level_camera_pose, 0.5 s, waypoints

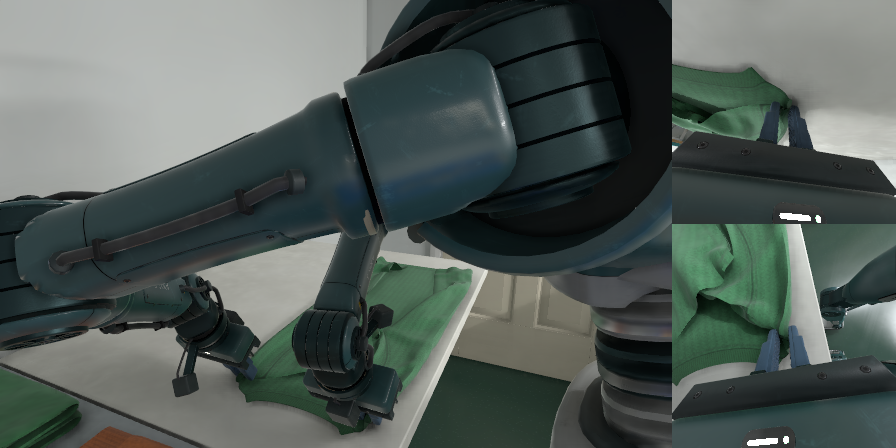R 42 408 542, 25 82 52, 90 0 -44, 15. L -154 409 650, 26 82 50, -90 1 44, 14. Base. Camera 1226, 0 24 97, 100 1 0
R510602385525582552590500456015 L462602413526582550410501544014 B500500500

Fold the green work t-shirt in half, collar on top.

R509603386526582551590499456007 L462603412525583550410501544007
